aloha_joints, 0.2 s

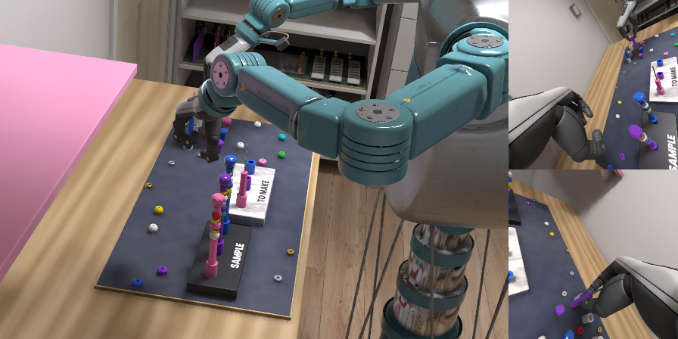R joints 61 55 -69 105 57 -52 22, 515 -219 150, 1 2 -100, 87 50 1, 1, tips 15 33 124, 16 56 126, 7 44 65. L joints 87 63 -87 111 79 -51 11, 492 226 236, 0 0 -100, -77 64 0, 16, tips 17 -25 106, 17 -69 107, 6 -44 74. Torso joints 347. Base. Camera 305 1497 939, 6 -87 -49, -99 -12 10
[1.526, 1.091, -1.513, 1.941, 1.374, -0.895, 0.192, 0.16, 0.017, -0.025, 0.106, 0.017, -0.069, 0.107, 0.006, -0.044, 0.074, 1.068, 0.960, -1.199, 1.837, 0.995, -0.900, 0.386, 0.02, 0.015, 0.033, 0.124, 0.016, 0.056, 0.126, 0.007, 0.044, 0.065, 0.347, 0.000, 0.000, 0.000]

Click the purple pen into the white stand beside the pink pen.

[1.526, 1.092, -1.513, 1.941, 1.374, -0.895, 0.191, 0.17, 0.017, -0.025, 0.107, 0.017, -0.068, 0.108, 0.006, -0.044, 0.074, 1.045, 0.886, -1.208, 1.957, 0.838, -1.011, 0.573, 0.00, 0.016, 0.040, 0.122, 0.017, 0.050, 0.123, 0.007, 0.044, 0.065, 0.347, 0.000, 0.000, 0.000]
